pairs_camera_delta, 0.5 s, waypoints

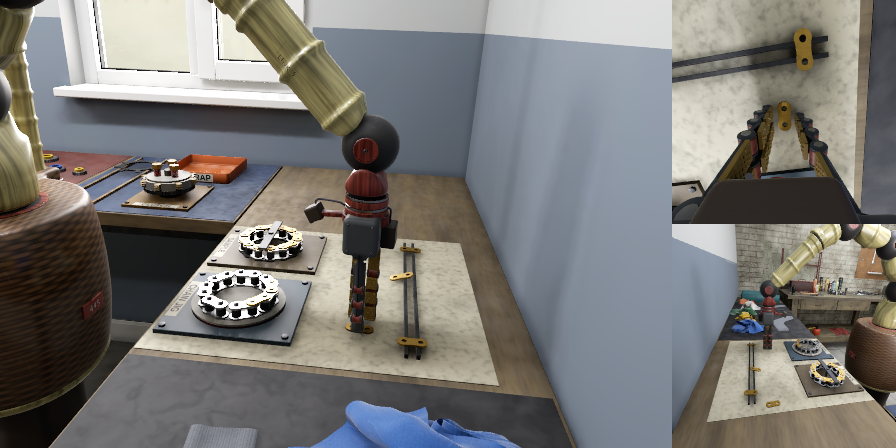R 39 145 812, -3 93 38, -23 36 -90, 30. Base. Camera 1261, 4 -93 -37

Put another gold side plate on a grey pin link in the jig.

position x=+0 y=+9 z=+3 rotation rx=-0.2 ry=-0.2 rz=-0.1 | base forward=+0 left=+0 turn_left=+0.0
